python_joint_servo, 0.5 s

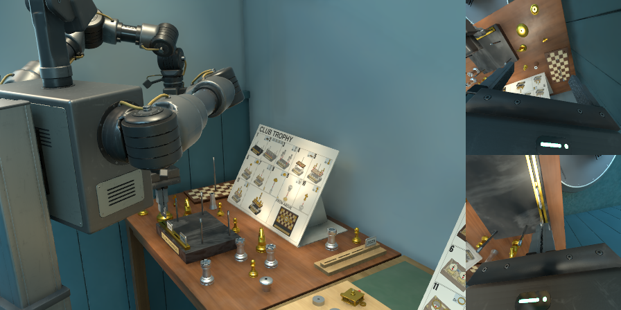R joints 96 -14 -109 98 -69 3 133, 385 78 101, 0 0 -100, -93 36 0, 2. L joints 124 16 -126 83 -69 35 96, 591 200 311, 0 0 -100, 84 54 0, 110. Torso joints 735. Base. Camera -524 -929 674, 75 60 -30, 61 -79 -4
right.servo_j([1.674, -0.249, -1.896, 1.711, -1.211, 0.050, 2.324])
right.gripper.move(0.002)
left.servo_j([2.165, 0.280, -2.193, 1.452, -1.205, 0.612, 1.676])
left.gripper.move(0.110)
torso.move(0.735)
base.move(0.000, 0.000, 0.000)

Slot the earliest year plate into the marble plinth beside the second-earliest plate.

right.servo_j([1.643, -0.253, -1.922, 1.698, -1.196, 0.017, 2.342])
right.gripper.move(0.000)
left.servo_j([2.158, 0.282, -2.193, 1.456, -1.200, 0.605, 1.681])
torso.move(0.739)
